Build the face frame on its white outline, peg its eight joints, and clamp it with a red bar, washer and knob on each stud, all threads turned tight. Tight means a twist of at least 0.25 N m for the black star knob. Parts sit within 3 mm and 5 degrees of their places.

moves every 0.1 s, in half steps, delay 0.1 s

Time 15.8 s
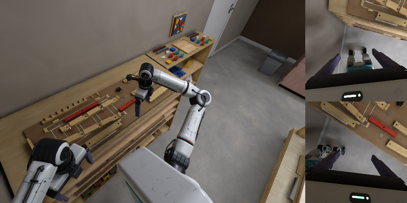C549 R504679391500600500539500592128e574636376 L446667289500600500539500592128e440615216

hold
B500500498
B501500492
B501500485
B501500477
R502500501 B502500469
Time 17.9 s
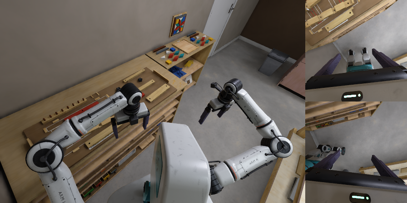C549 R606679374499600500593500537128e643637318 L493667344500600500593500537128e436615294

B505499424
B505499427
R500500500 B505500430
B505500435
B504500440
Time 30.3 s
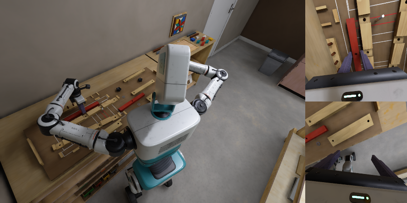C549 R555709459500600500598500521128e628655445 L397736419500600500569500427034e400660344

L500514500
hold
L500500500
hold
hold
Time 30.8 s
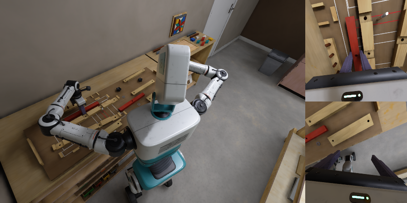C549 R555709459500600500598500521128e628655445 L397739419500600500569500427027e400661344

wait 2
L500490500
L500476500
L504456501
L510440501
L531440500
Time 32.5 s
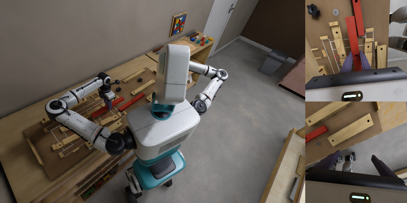C549 R555709459500600500598500521128e627655445 L452723421500600500569500428027e409650363

L621500506
R500500500 L619500506e556488569
L617500505e564484568
L604510506
L586522503500498500500
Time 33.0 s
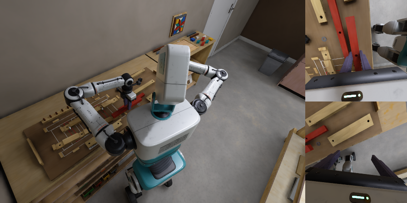C549 R555709459500600500598500521128e627655445 L481723423500600499569500428027e422648378

L560540502
L536554504502500499500
L516556500
L502548499
L500530500
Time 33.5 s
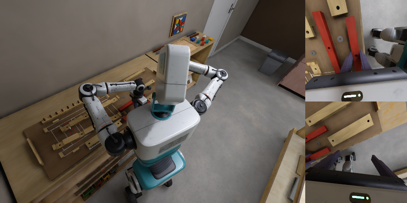C549 R555709459500600500598500521128e627655445 L496735423500600500570500428027e432653388

L500516500
L500506500
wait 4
L500500500500500500510
hold
hold
hold
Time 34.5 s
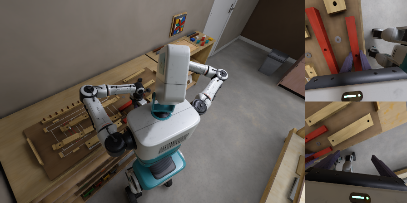C549 R555709459500600500598500521128e627655445 L496739423500600500570500428027e432656389

hold
hold
L500494500
L500486500e501484498
L496470499
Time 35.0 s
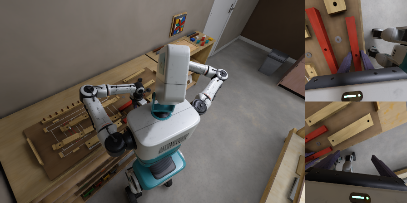C549 R555709459500600500598500521128e627655445 L496739423500600500570500428037e432656389

L492454498
L482448491500500500512
L462452479500502500500
L441466467498504499500
L421482457498504499500
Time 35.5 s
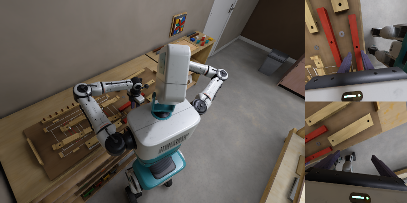C549 R555709459500600500598500521128e628655445 L488726419500600500569500427050e424649381

L408494452499504502500e429496420
L402498448499504502500e433498411
L403500446498504499500e437506404
L403502446498506501500
L400502448499506502500
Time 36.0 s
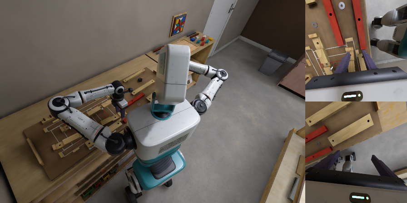C549 R555709459500600500598500521128e628655445 L464725406501600500566500425049e408649361

L400500448499504502500
L402500448498504501500
L402500448498504501500
L404502449499504502500
L406504449499504502500e499518400
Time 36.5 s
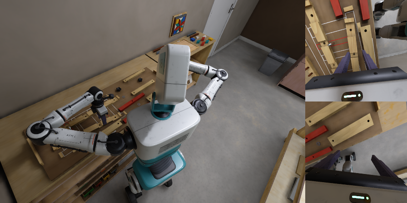C549 R555709459500600500598500521128e628655445 L437725392500600500562500422049e399655330

L421510457499504502500e505514422
L438516468499504502500
L460520481
L480520490
L493514496
